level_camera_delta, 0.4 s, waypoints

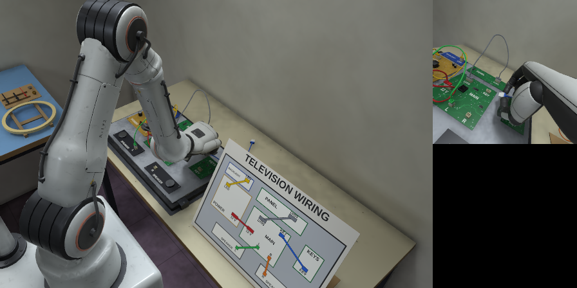R -69 899 958, -7 94 35, 66 -22 72, 2, tips 24 49 155, 26 81 157, 9 63 92, -14 60 82, -31 59 74. Base. Camera 967, 0 67 74, 100 0 0

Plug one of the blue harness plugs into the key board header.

R509496485492465454498t501508497i501493497m500501498r499501498l500500498
